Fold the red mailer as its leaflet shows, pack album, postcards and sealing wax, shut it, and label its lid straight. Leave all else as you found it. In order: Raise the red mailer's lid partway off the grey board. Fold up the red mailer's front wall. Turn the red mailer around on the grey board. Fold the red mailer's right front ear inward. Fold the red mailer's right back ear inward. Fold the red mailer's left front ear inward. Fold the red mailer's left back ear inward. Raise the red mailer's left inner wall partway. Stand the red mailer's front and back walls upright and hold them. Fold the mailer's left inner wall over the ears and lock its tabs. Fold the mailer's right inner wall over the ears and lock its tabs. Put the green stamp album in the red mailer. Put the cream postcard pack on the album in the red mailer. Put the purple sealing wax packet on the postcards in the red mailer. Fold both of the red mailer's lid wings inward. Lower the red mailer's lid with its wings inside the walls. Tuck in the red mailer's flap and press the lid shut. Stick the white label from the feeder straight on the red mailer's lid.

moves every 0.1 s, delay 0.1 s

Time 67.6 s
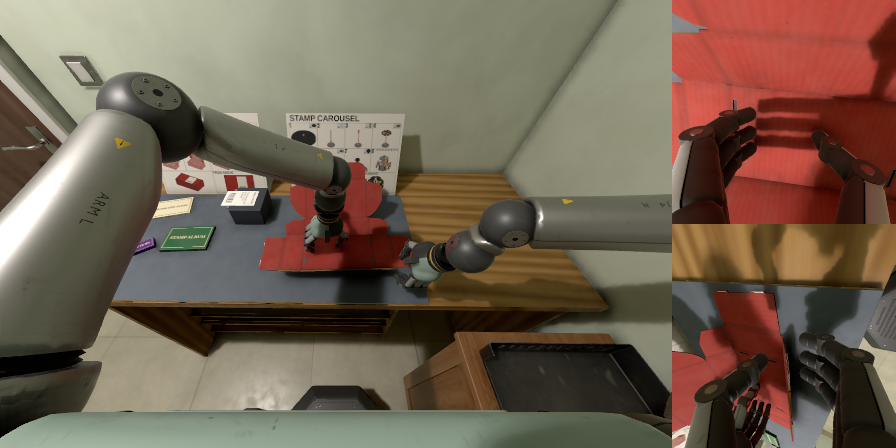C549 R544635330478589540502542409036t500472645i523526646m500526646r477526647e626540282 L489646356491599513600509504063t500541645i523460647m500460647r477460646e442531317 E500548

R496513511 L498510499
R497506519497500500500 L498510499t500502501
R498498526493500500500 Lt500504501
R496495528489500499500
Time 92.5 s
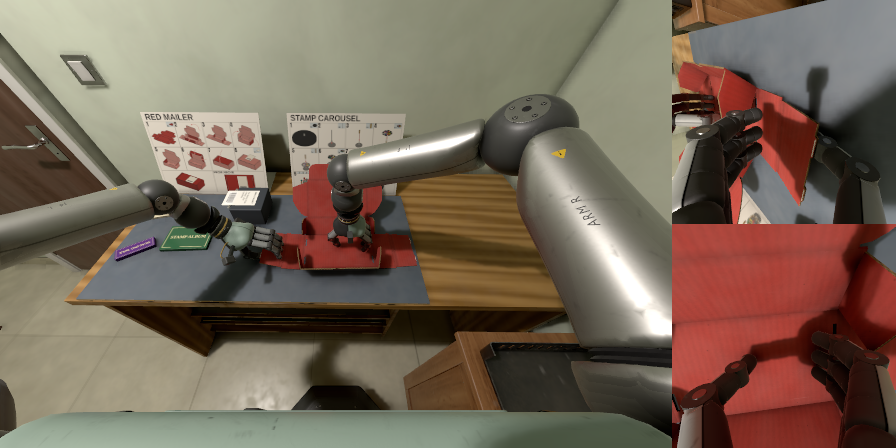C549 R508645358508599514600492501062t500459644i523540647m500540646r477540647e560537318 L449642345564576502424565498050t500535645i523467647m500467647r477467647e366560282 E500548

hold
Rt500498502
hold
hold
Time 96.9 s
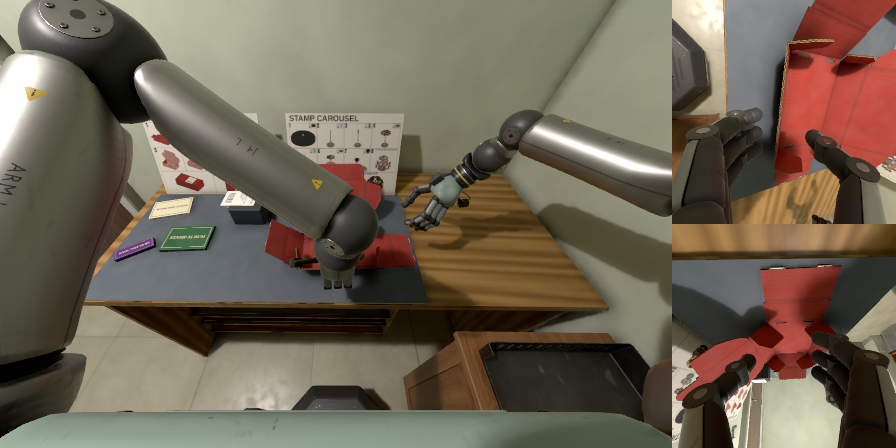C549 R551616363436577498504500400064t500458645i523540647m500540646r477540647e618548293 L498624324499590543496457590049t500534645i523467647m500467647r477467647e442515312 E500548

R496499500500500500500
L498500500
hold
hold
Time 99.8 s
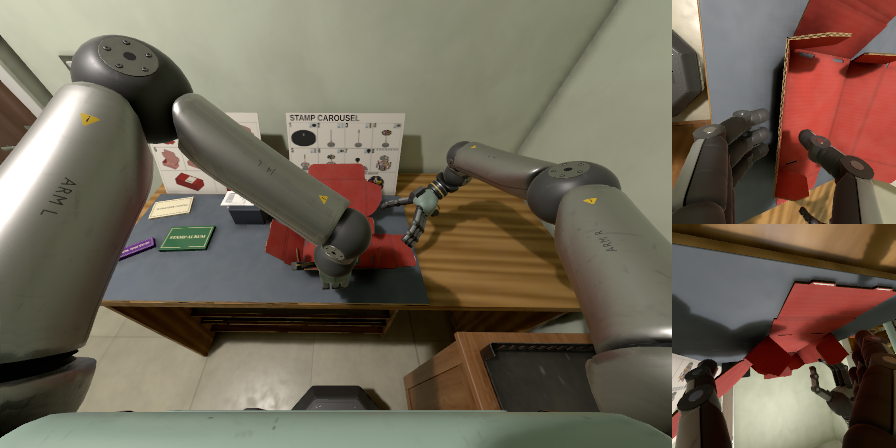C549 R543637370426562473531494405126t500414639i523583641m500583642r477583641e588557313 L497635329499590544497456590033t500526644i523474646m500475646r477475646e445522314 E500548

R466508495t500506503i500496502m500495502r500496501 L498516506t500497500i500502500m500502500r500502500
R470502496t500502501i500499500m500499500r500499500 L498514506t500501501i500500501m500499501r500500501
R483499497m500501500 L498507503
Ri500501500r500501500 Lr500499500
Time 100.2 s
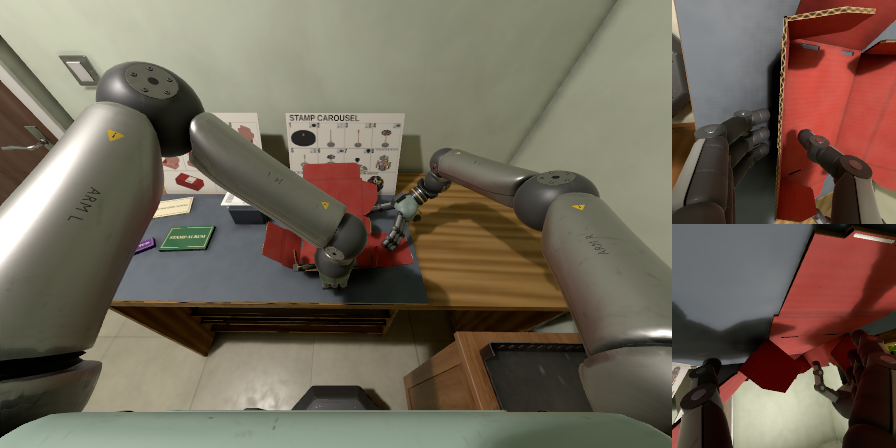C549 R530640370426561473530494405126t500418641i523580643m500579643r477580643e585562314 L496642332499590544497456590032t500526645i523475647m500475647r477476647e444528316 E500548

Rm500501500
R500498498
L499499499
hold
R498499498 L498499499
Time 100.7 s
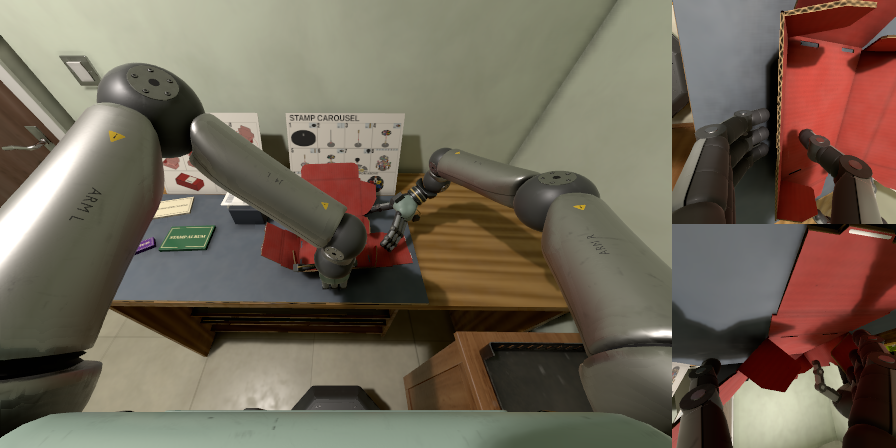C549 R529640370426561473530495405126t500417641i523582643m500581643r477581643e585562314 L496642332499590544497456590034t500526645i523475647m500475647r477475646e444528316 E500548

L498499500
hold
hold
Lt500499500i500501500m500501500
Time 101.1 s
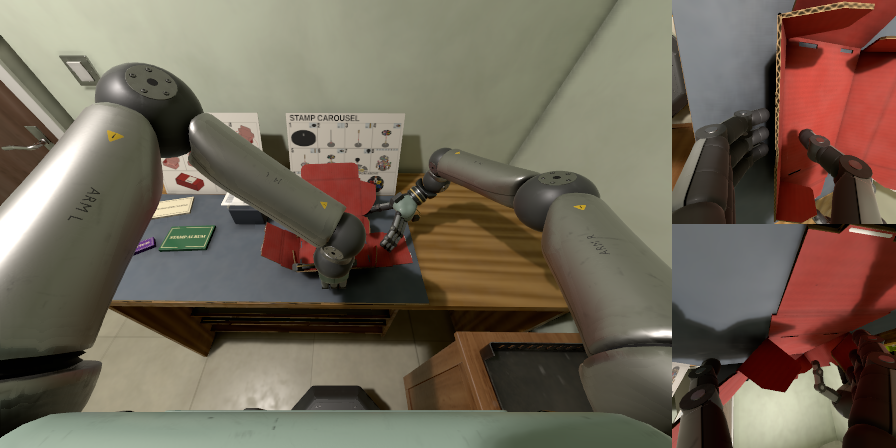C549 R529640370426561473530495405126t500417641i523581643m500581643r477581643e585562314 L496642332499590544497456590034t500526645i523475647m500475647r477475646e444528316 E500548

Lt500496500i500505500m500505500r500504500
Lt500495500i500506500m500506500r500505500
Lt500495500i500506500m500506500
Lt500495500i500506500m500506500r500505500
Lt500495500i500506500m500506500r500505500
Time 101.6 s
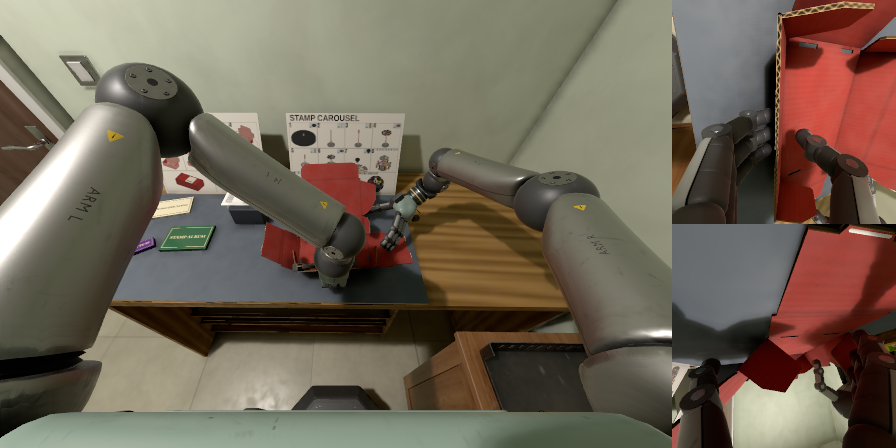C549 R529640370426561473530495405126t500417641i523581643m500581643r477581643e585562314 L496642332499590544497456590023t500522645i523481647m500481647r477479646e444528316 E500548

Lt500495500i500506500m500506500r500505500
Lt500495500i500506500m500506500r500505500
Lt500495500i500506500m500506500r500505500
Lt500495500i500506499m500506499r500505500
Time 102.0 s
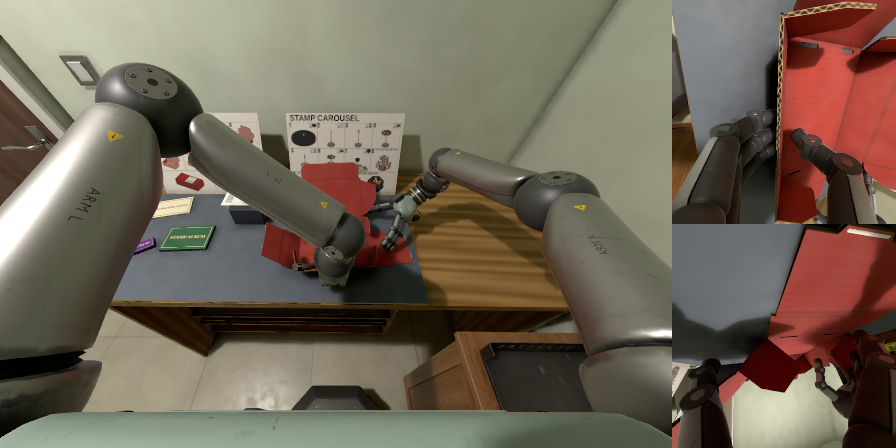C549 R529640370426561473530495405126t500417641i523581643m500581643r477581643e585562314 L496642332499590544497456590011t500517645i523487647m500487647r477485647e444528316 E500548

Lt500495500i500506499m500506499r500505500
Lt500495500i500506500m500506500r500505500
Lt500495500i500505500r500505500
Lt500499500i500501500r500505500
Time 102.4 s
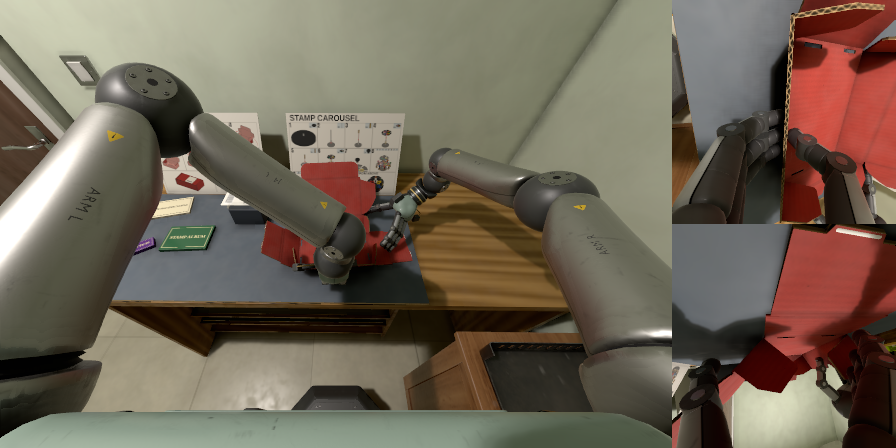C549 R529640370426561473530495405126t500417641i523581643m500581643r477581643e585562314 L496642332499590544497456590001t500512645i523492647m500493647r477490647e444528316 E500548

Lt500498499i500502499m500502499r500501500
Lt500493497i500505498m500505498r500502499
Lt500487494i500508497m500507497r500504498
Lt500484492i500509496m500509496r500506497
hold
Lt500485493i500509496m500509496
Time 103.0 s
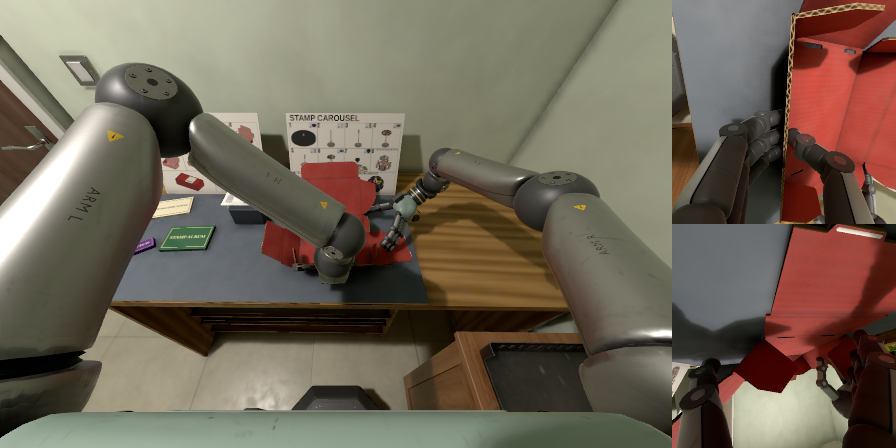C549 R529640370426561473530495405126t500417641i523581643m500581643r477581643e585562314 L496642332499590544497456590000t500510645i523494647m500494647r477494646e444528316 E500548

hold
hold
R498499491 L499498502493500500500
R498498484501500500500 L499497506487500500500
R498498481t500501500 L499497507485500499500
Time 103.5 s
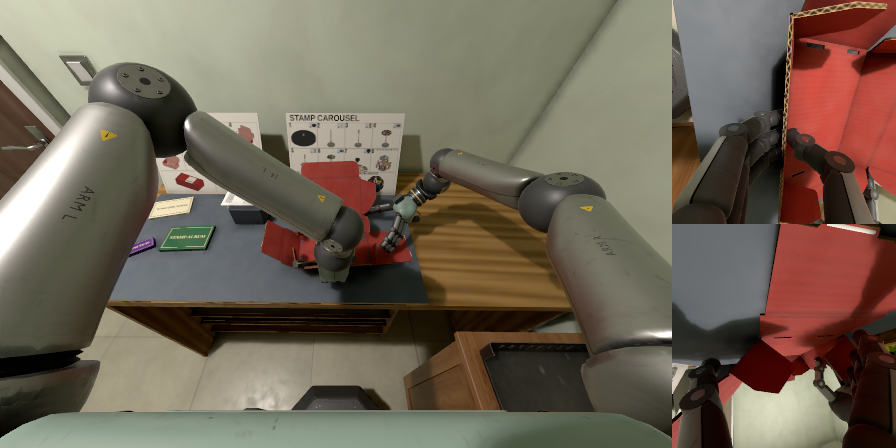C549 R529640368426561473530495405126t500417641i523581643m500581643r477581643e587562313 L496642333498593538497462593000t500510645i523494647m500495647r477495646e442528316 E500548

R498498480501500500500 L499497505484501499500e483501500
R498500481503500501500 L499497506484501499500e489502500
R498501483504500502500t500501501 L499498506485500499500e494505501
R497503483505500502500 L499498506485500499500
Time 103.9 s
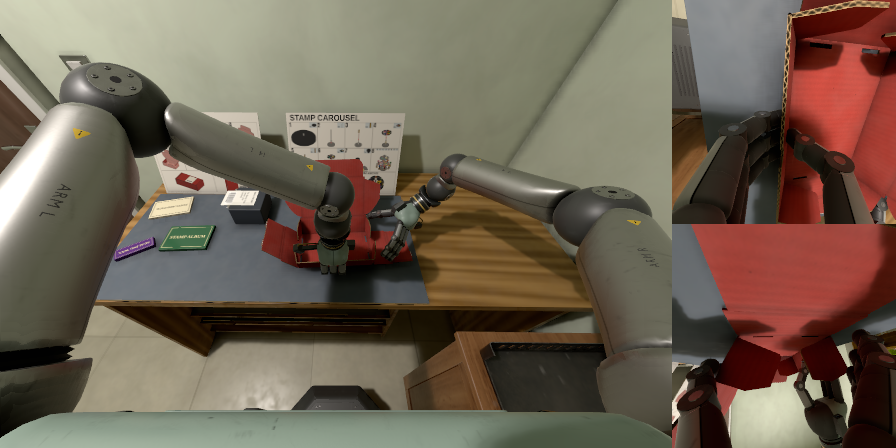C549 R529639360425562476529499404126t500416640i523581643m500581643r477581643e599564307 L496641336499599515497485599000t500510645i523494647m500494647r477494646e435528317 E500548

R497502485506501502500t500502502 L500499506486500499500
R495501489504504501500t500504502 L500499503491500500500
R493500494501506500500t500505503 L500499500497500500500
R492499495500507500500
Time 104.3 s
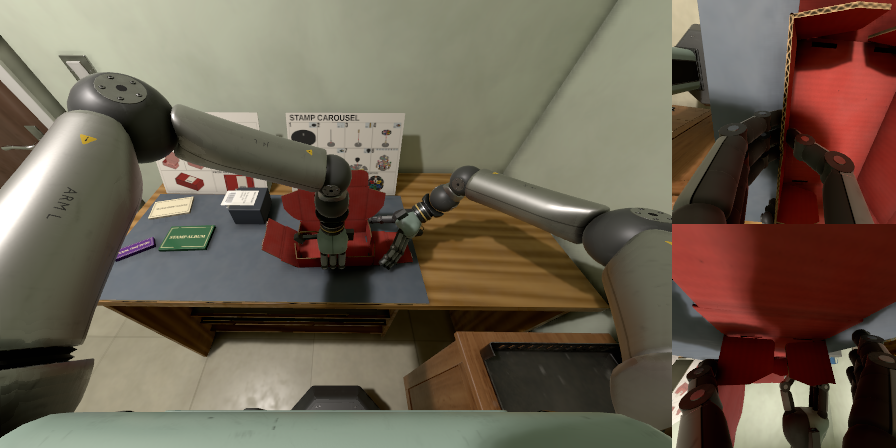C549 R528640356423562484524505403126t500415640i523581643m500581643r477581643e609568299 L495641337500600498497502600000t500509644i523494647m500494647r477494646e434531317 E500548

R492499496500508500500t500505503
R492500496500508500500
R492499496500507500500 L500499500
R494499496500504500500t500505502
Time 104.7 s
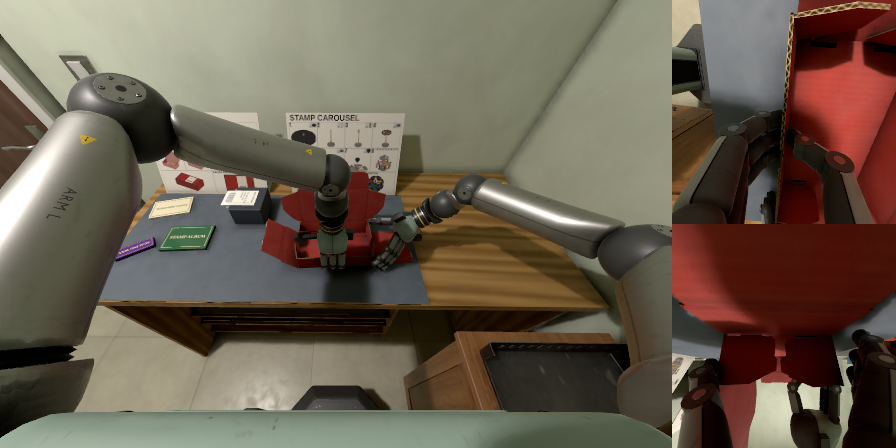C549 R525640355422562494512505401126t500416640i523581643m500581643r477581643e615572294 L495641337500600498497503600000t500509644i523494647m500494647r477494646e434531317 E500548

Lt500487494i500510496m500510495r500506497
hold
Rt500505502
Rt500501501i500496502m500497501r500498501 Lt500490496i500507497m500508497r500505498
Rt500499500i500493504m500494503r500495503 Lt500497499i500502499m500503499r500502500
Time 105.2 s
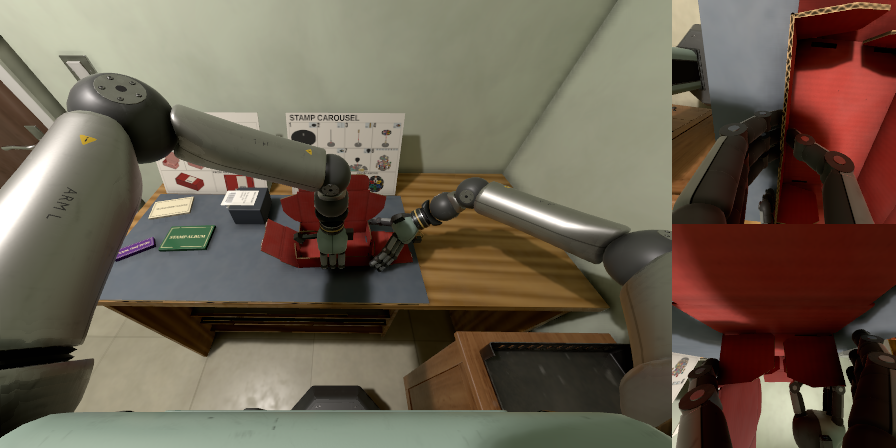C549 R524640355421562496509505401126t500417641i523581643m500581643r477581643e616573292 L495641337500600497497503600000t500509644i523494647m500494647r477494646e434531317 E500548

Ri500490504m500491504r500492504 Lt500501500i500499500m500499500r500499500
Ri500489502m500489503r500489503
Ri500488501m500490502r500489502 Lt500501500i500499500m500499500r500499500
Ri500495500r500494501 Lr500499500
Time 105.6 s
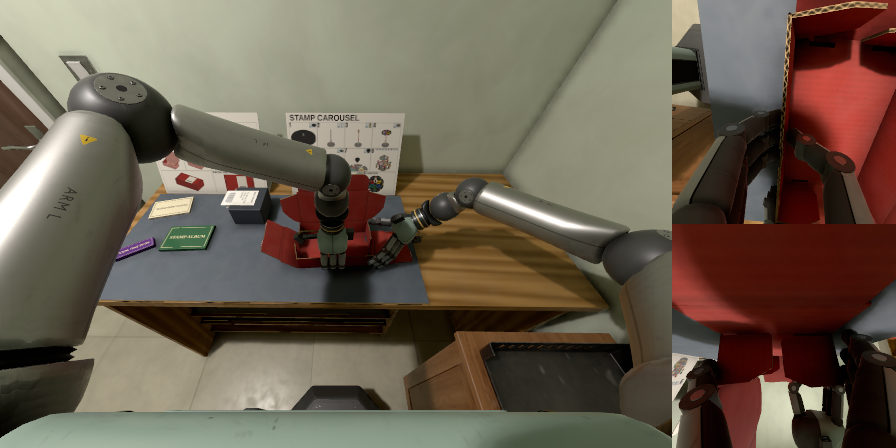C549 R524640355421562496510505401126t500414639i523569647m500571647r477572646e616573292 L495641338500600498497502600001t500511645i523492648m500492647r477492646e434531317 E500548

Rt500502501i500496500m500495500r500501500 Lt500503499i500498499m500498499r500497499
Rt500510505i500500501m500499501r500498501 Lt500507500i500492499m500491499r500493500
Rt500515507i500497501m500497501r500494502 Lt500510500i500488499m500488499r500490500
Rt500518507i500495501m500493502r500491502 Lt500512501i500488500m500488500r500488501
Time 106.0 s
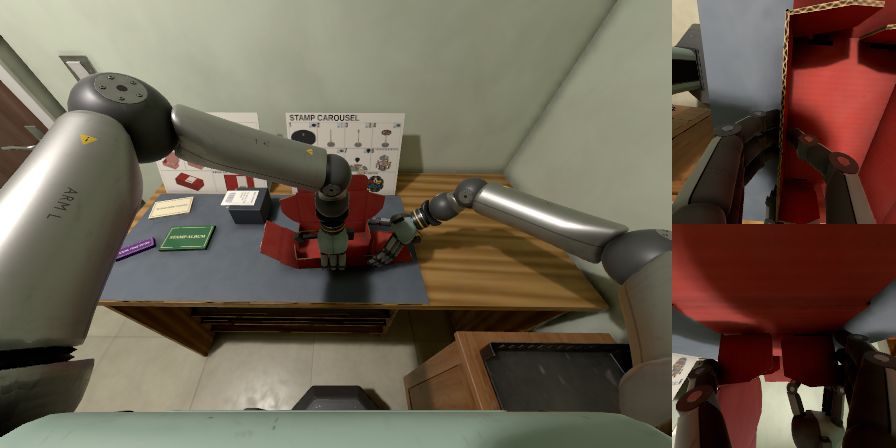C549 R524640355421562495510505401126t500416640i523565647m500568647r477570646e616573292 L496641338500600498497502600009t500515645i523488647m500488647r477488646e434531317 E500548

Rt500514506i500495501m500490502 Lt500508500r500492501
Rt500515506i500493500m500485502r500490501 Lt500504500
Ri500493500m500484502r500489501 Li500499500
Ri500494500m500485502
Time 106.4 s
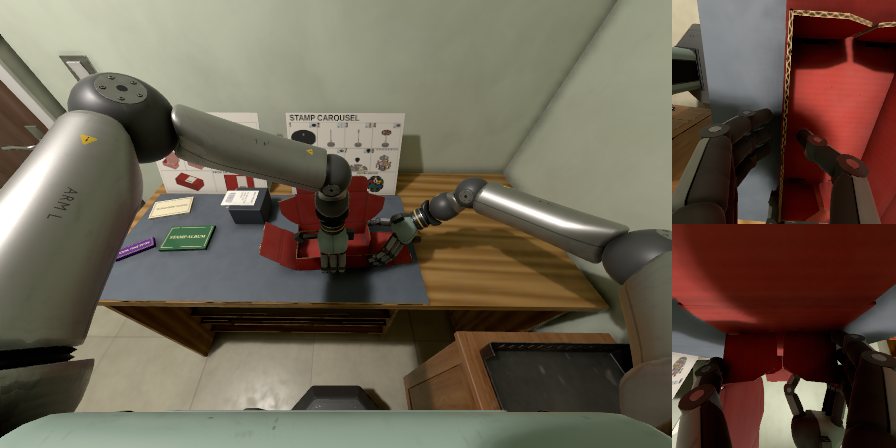C549 R524640355421562496510506401126t500421643i523561648m500567647r477566647e616573292 L496641338500600498497502600027t500523645i523478647m500478647r477479647e434531317 E500548

Rm500487502r500492501
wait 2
L499478499t500503500i500497500m500497500r500496500
L496458499501498499500t500507500i500494500m500494500r500493500
L485452502504488495500t500510500i500491500m500491500r500490500
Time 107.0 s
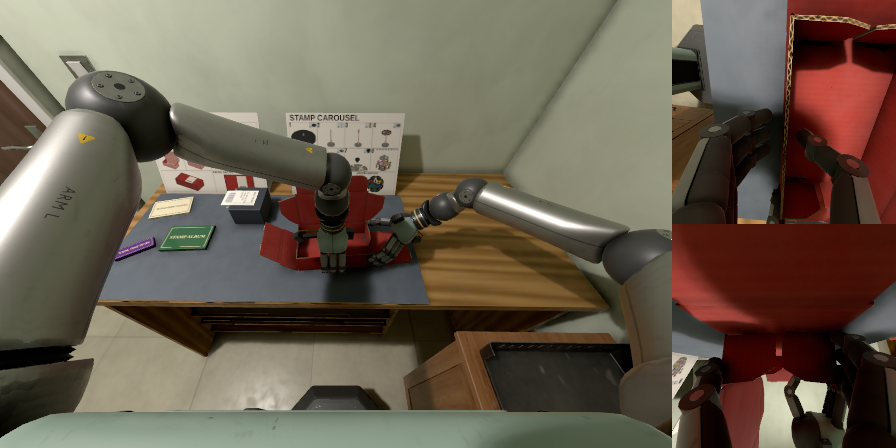C549 R524640355421562496510506401126t500420642i523560647m500566646r477565647e616573292 L496637337500600498497502600028t500524645i523478647m500477647r477478647e433529317 E500548

Rt500515506 L474455504506477490500t500509500i500491500m500491500r500491500e445481484
Re497504501 L466458506508471487500e435486478
L464461507508469486500e435494474
L463472507502469485500e439504473
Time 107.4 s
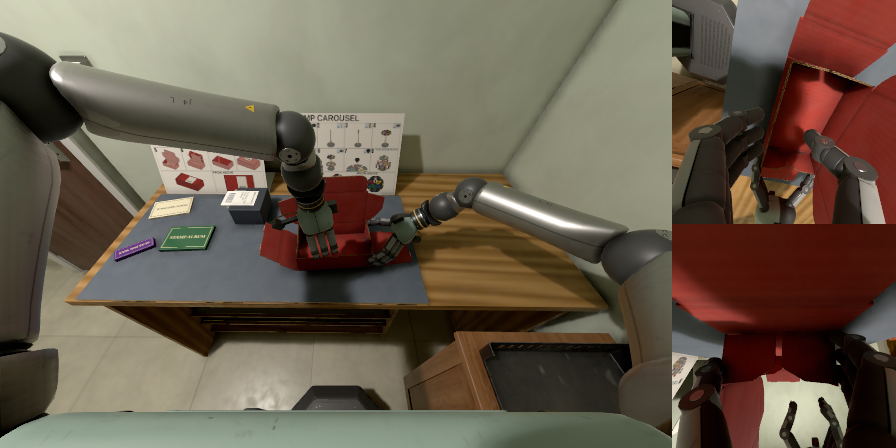C549 R524640355421562496510506401126t500420642i523560647m500566646r477565647e616573292 L486617340512599509468496595047t500533645i523468647m500468647r477468647e412520309 E500548

Rt500514506 L462483509496470485500
L460498510488472484500
L459508511483473482500
L459512511481475481500
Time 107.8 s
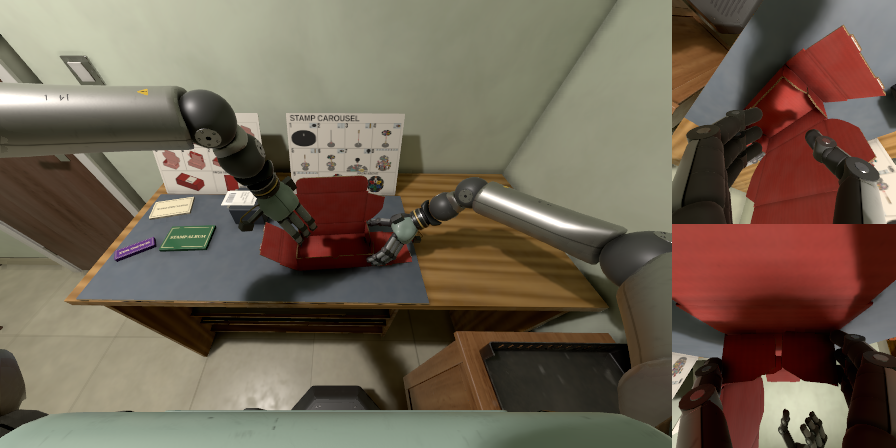C549 R524640355421562496510506401126t500419642i523560647m500566646r477565647e616574292 L473609344526595515433507574049t500534645i523467647m500467647r477467647e386525298 E500548

L458513511481475481500
L459513510481475482500
R500500499 L460514509482476482500
L461517508484479483500e482523481
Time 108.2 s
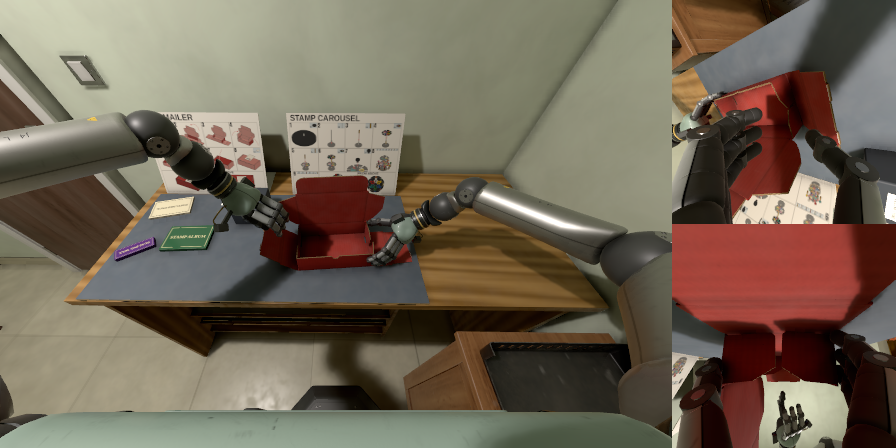C549 R524640355422562496510506401126t500419642i523560647m500566646r477564647e616574292 L453615349552585502418550530050t500534645i523467647m500467647r477467647e371539287 E500548

L464522506487483486500e488519486
L471528503493490490500
L480533500498497494500
L491533499
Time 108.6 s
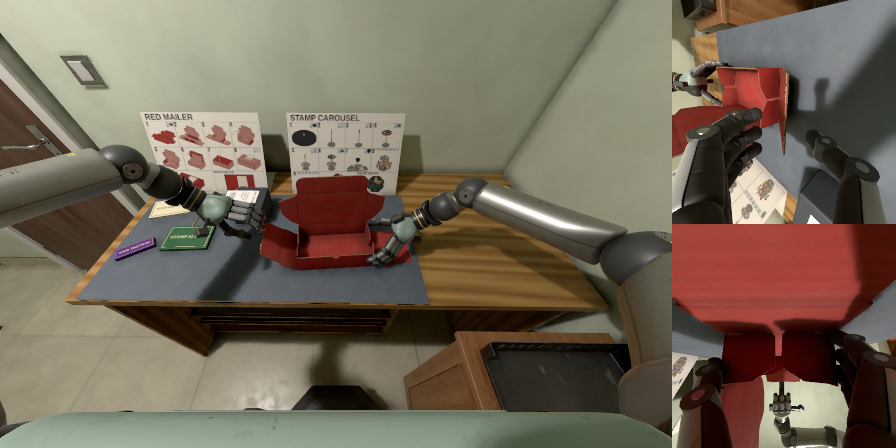C549 R525640355421562496510506401126t500419642i523560647m500566646r477564647e616574292 L438625353569572502428569498050t500534645i523467647m500467647r477467647e365548280 E500548

Rt500513506m500487503 L501528499
L503516499501500500500
L505508498
Lr500492503
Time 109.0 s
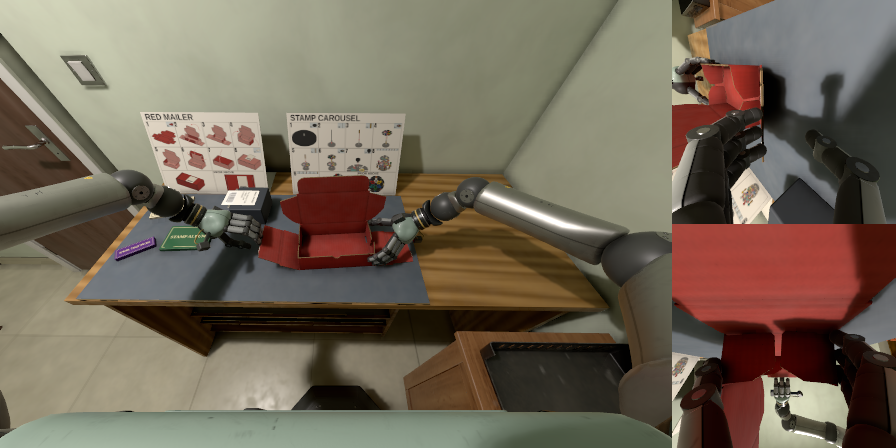C549 R525640355422562496509506401126t500418642i523559647m500565647r477564647e617574292 L434636353571570503430571497050t500534645i523467647m500467647r477474644e365554280 E500548

Lr500489504
L505502498r500487504
L505505495499499502500r500485504
L507507492499496502500r500483504
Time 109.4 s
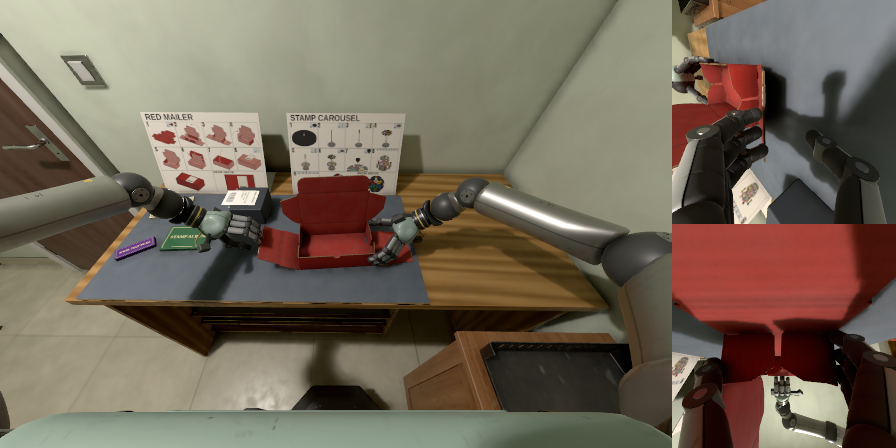C549 R525640355422562496509506401126t500418642i523559647m500565647r477564647e617574292 L434637353571570504430571497050t500534645i523467647m500467647r477475644e365554280 E500548

L515498493499498504500r500482504
L524488496499501506500r500480504
L530483499499502506500r500478505
L531484499498502507500r500479504
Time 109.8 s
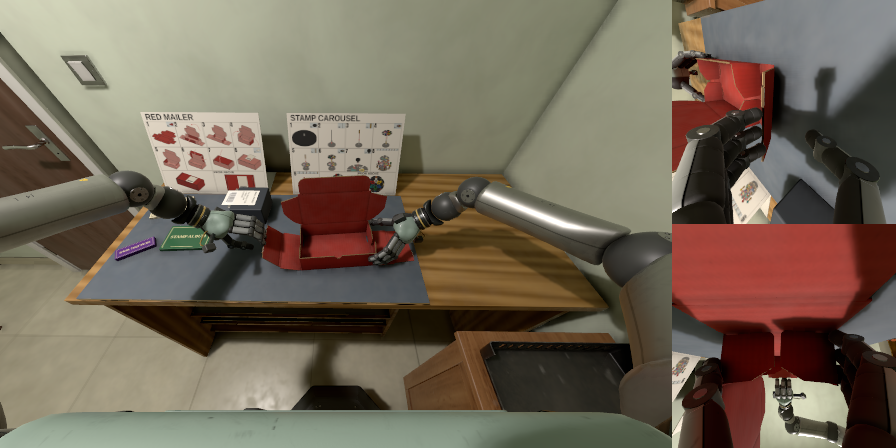C549 R526640356422562496509506401126t500418642i523558647m500565647r477564647e617573292 L439634352567574506427568494050t500534645i523467647m500467647r477466647e364553278 E500548

L526483501499501508500r500499500e511486518
L525484501500500508500r500510498e515483519
L527487501500500509500r500512498e517486522
L528490501499500510500
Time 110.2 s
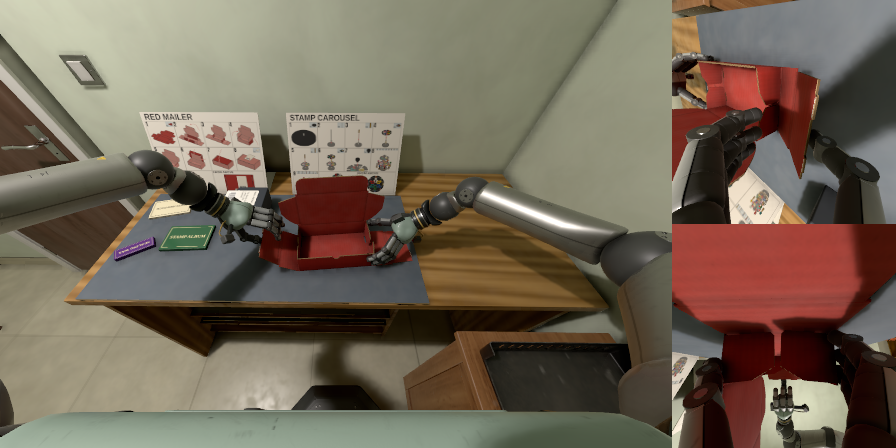C549 R524641355421562496510506401126t500419642i523557648m500565647r477564647e616574292 L451628352558581505419559493050t500534645i523467647m500467647r477461648e368548285 E500548

L528494501499500511500r500504499
L529494502499501512500
L528497501499500514500
L527500501499500517500
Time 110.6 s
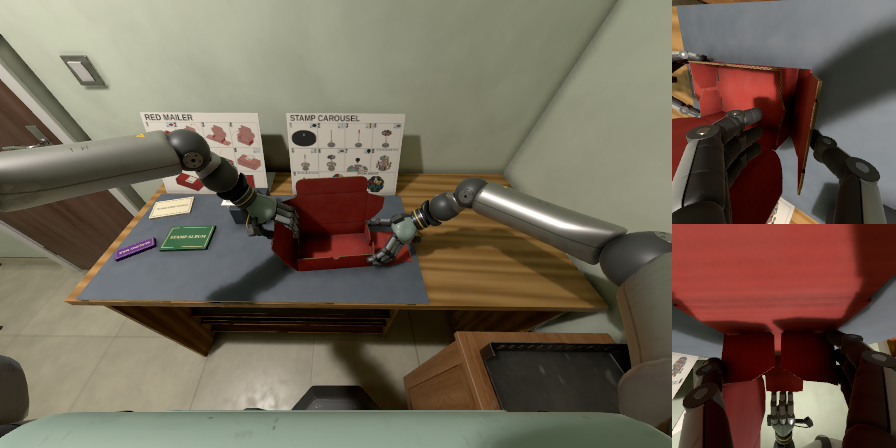C549 R524641355421562496510506401126t500418642i523557647m500565647r477564647e616574292 L463626353543590503410544493050t500535645i523467647m500467647r477466647e378543296 E500548

L523504501499500518500
Ri500499501m500486503r500493502 L520508501498500517500
L516515500499500516500
L513521500499500515500t500495499e548498521
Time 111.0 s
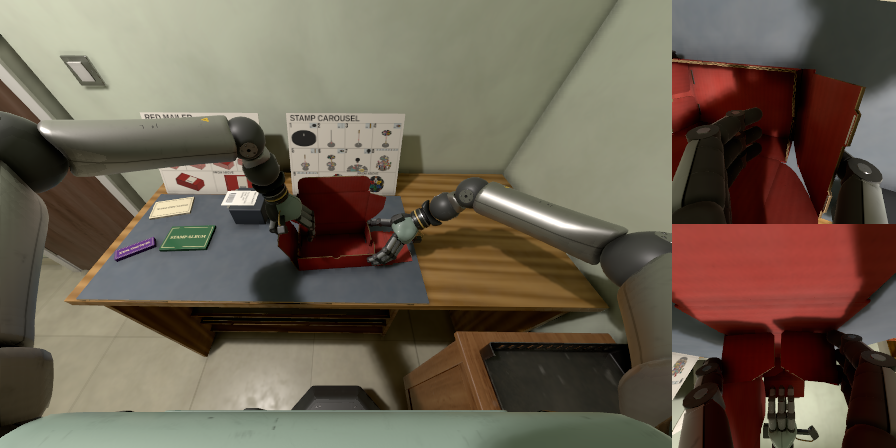C549 R525641355421562496510506401126t500419642i523556648m500566647r477564647e616574292 L471629353518598501402518492053t500538645i523467647m500467647r477467647e397537309 E500548

L510526500499500514500e549503519
L509526500499501513500t500493500
L509522499499501508500t500490500
Rt500520507i500499500m500491501 L510515499t500488501
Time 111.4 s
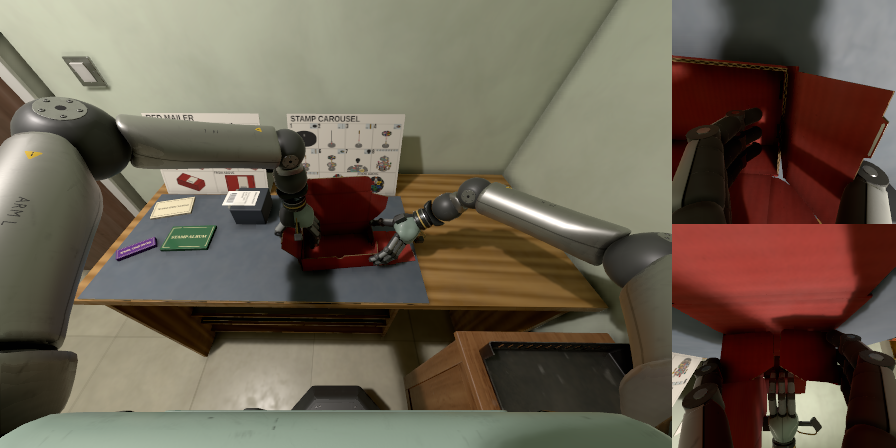C549 R527641356422562497508505400126t500418642i523556648m500565647r477564647e617574292 L471637354497600501400497491058t500543644i523467647m500467647r477467647e415536317 E500548

Lt500485501
Lt500483501
Lt500482501
Lt500481501
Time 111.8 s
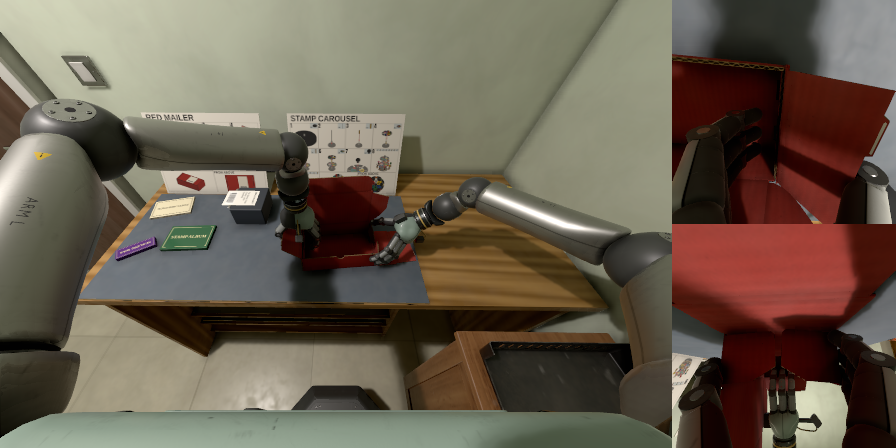C549 R527641356422562497508505400126t500420642i523558648m500567646r477566647e617573292 L471638354497600501400497491057t500541644i523467647m500467647r477467647e417537317 E500548

Lt500481501
L510507498t500486501i500496500m500496500r500496500
L506503498499502499500
L502499497499502498500r500497500
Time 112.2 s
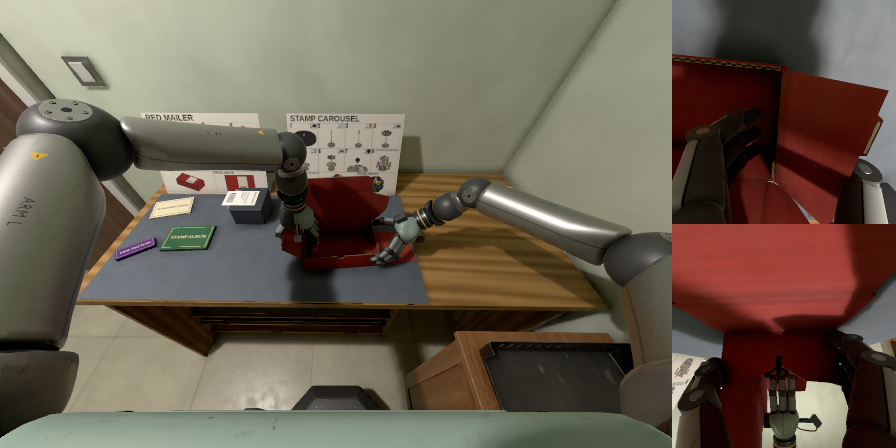C549 R527641356422562497508505400126t500420642i523558648m500567646r477566647e617573292 L470638354497600501400497491054t500537645i523465647m500465647r477465646e416537317 E500548

L498496497500501498500
L495492498500500498500t500493500
L494487498500500497500t500496500
L493484498500500496500t500499500
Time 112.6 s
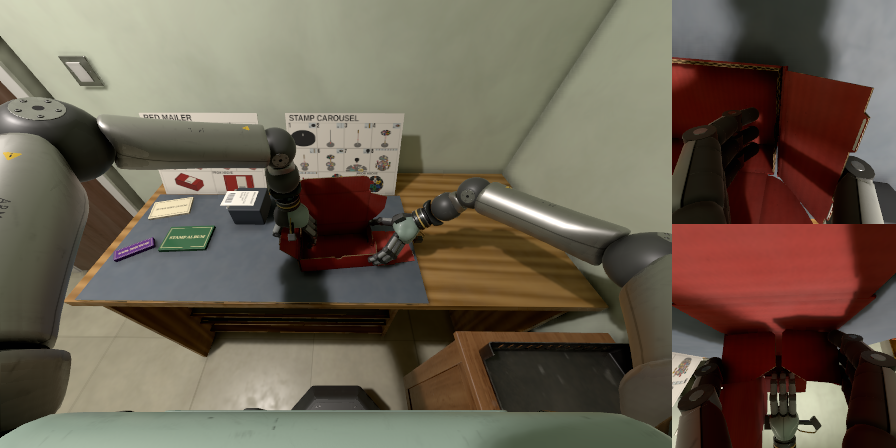C549 R525640355421562497509506401126t500420642i523558648m500567646r477566647e616574291 L468635353502600501400502492048t500529645i523463647m500463647r477463646e410536314 E500548

L491484498500500495500t500503500
L490483498500500494500t500505500
L487481498501500493500t500507500
L484479498501500491500t500507500
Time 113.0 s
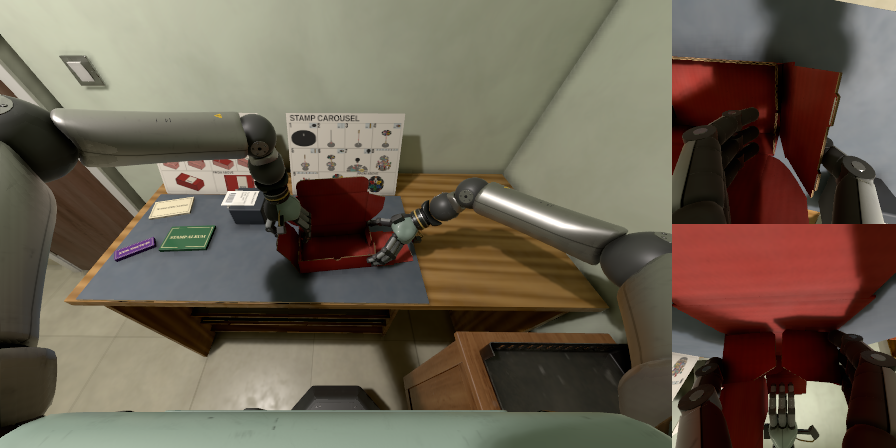C549 R524641355421562496510506401126t500420643i523558648m500567646r477566647e616574292 L466629353508600501401509492049t500530645i523463647m500463647r477463646e402534310 E500548

L481479497500500490500t500506500e468496480
L479479497501500488500t500505500
L474479497501500485500
L469480496501501483500
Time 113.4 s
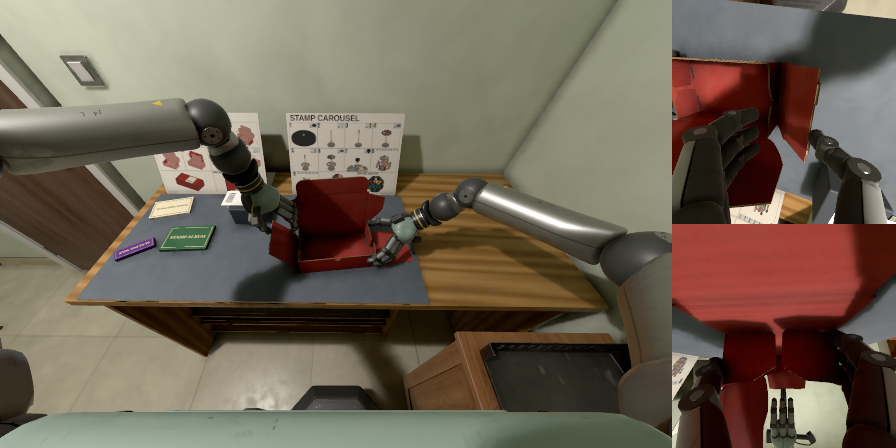C549 R524640355421562496510506401126t500420643i523558648m500567646r477566647e616574292 L457618352526596503404527492057t500538645i523463647m500463647r477463646e387532301 E500548

L467485496501501483500t500501500
L467492496501500483500
L468504497501500484500
L468515497501500485500
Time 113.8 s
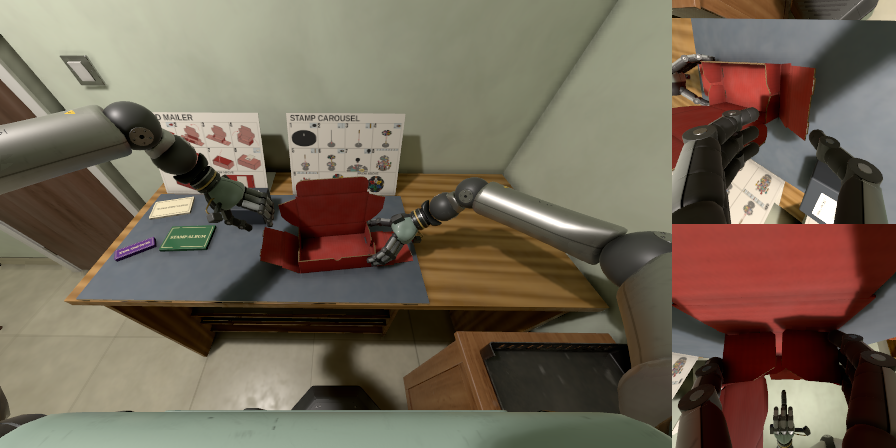C549 R524640355421562496510506401126t500420643i523558648m500567646r477566647e616574292 L443613351550586504414550493058t500539645i523463647m500463647r477463646e370538285 E500548

L468520497501500485500
L472518496502500487500
L485509497501499493500
hold
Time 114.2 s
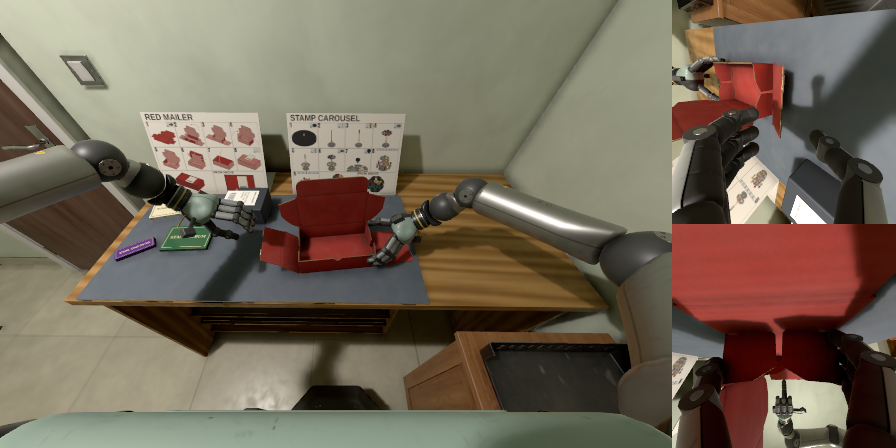C549 R525640355421562496510506401126t500421643i523558648m500567646r477566647e616574292 L431621350566575505426567494058t500539645i523463647m500463647r477463646e362547274 E500548

L502499499500500500500
hold
L500504498t500497500i500503500m500503500r500502500e500498502
L497516493500498498500i500501500m500501500r500501500e497503496
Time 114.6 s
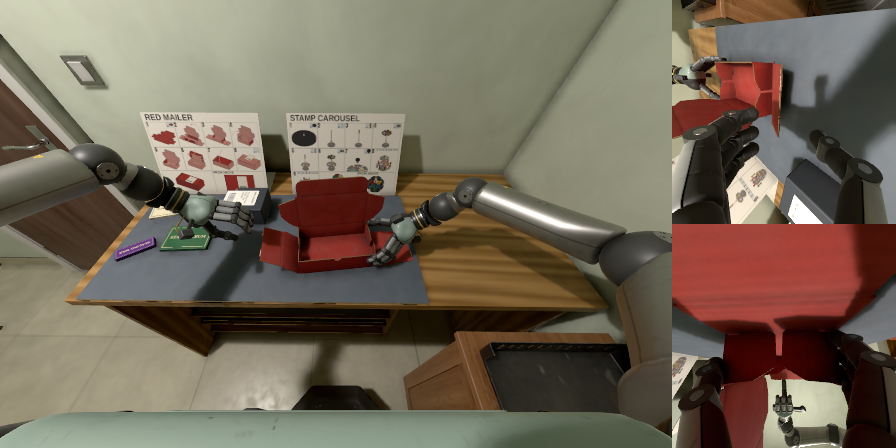C549 R524640355421562496510506401126t500421643i523558648m500567646r477566647e616574292 L431621350567574505426567494058t500539645i523463647m500463647r477463646e361548273 E500548

L495526488500497496500t500489498i500505499m500505499r500505499
L496531489501498497500t500498500i500502500m500502500r500502500
L500530493501498498500t500494499i500504500m500504500r500503500
L504527497t500502500i500501500m500501500r500500501
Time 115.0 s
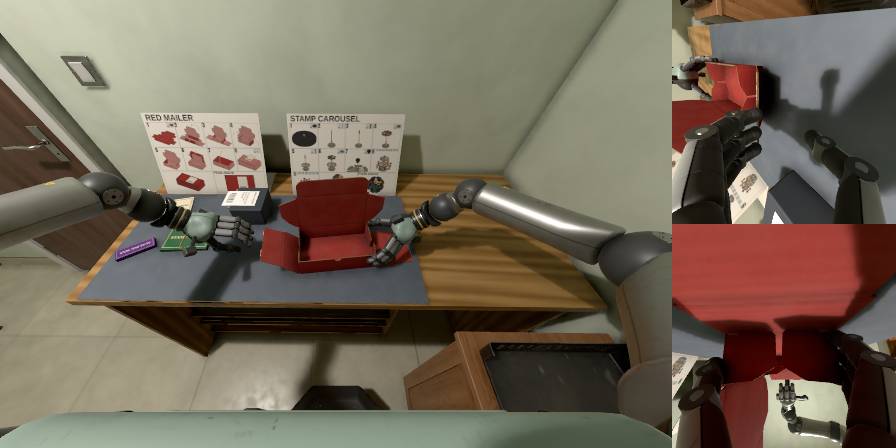C549 R525641355421562496510506401126t500421643i523558648m500567646r477566647e616574292 L430633347570571508429570492048t500533645i523467647m500467646r477467646e360552270 E500548

L505524499t500502500
L503512499i500499500
L501503499500500500500
hold
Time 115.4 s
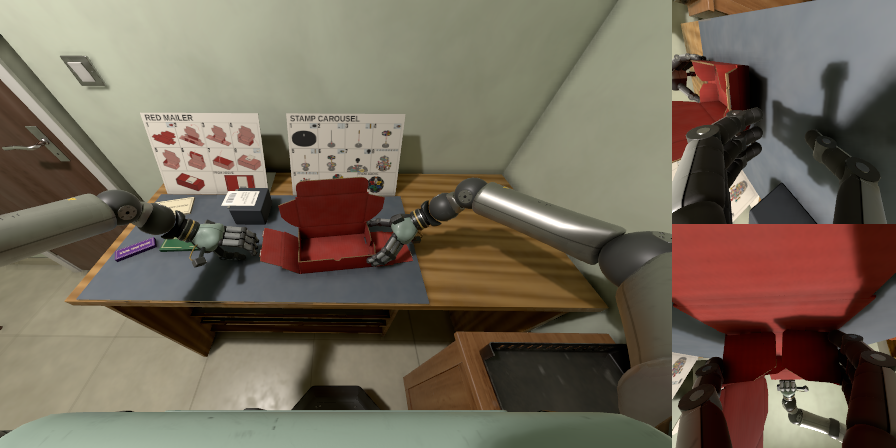C549 R524641355421562496510506401126t500421643i523558648m500567646r477566647e616574292 L431641346570571508430571492049t500534645i523467647m500468646r477466647e360556272 E500548

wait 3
L502498499
hold
hold
L511497500
